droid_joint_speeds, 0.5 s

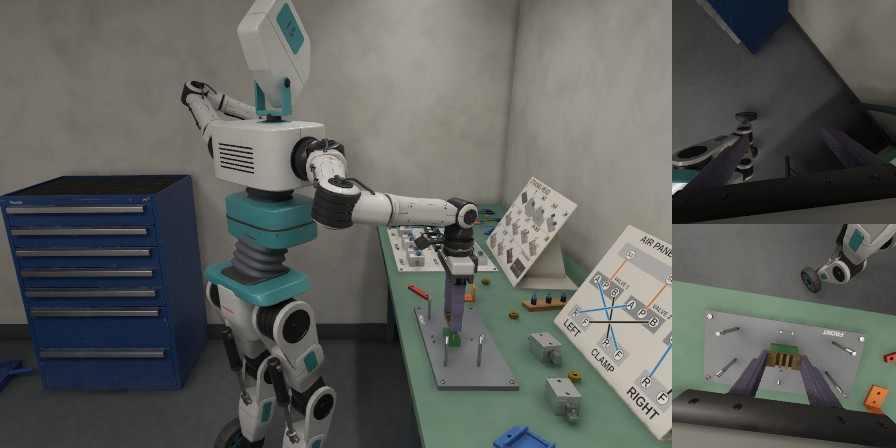R joints 97 135 -109 115 -100 80 -152, 124 -582 70, 0 1 -100, 72 70 1, 57. L joints -10 122 4 123 -66 68 -48, 344 369 210, 0 0 -100, 98 17 0, 128. Torso joints 392. Base. Camera -748 -1087 602, 67 69 -29, 71 -70 -2

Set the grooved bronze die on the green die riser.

[0.00, -0.01, -0.05, -0.03, -0.02, -0.05, -0.01, 0.64, 0.00, 0.00, 0.00, 0.00, 0.00, 0.00, 0.00, 0.00, 0.000, 0.000, 0.000, 0.000]
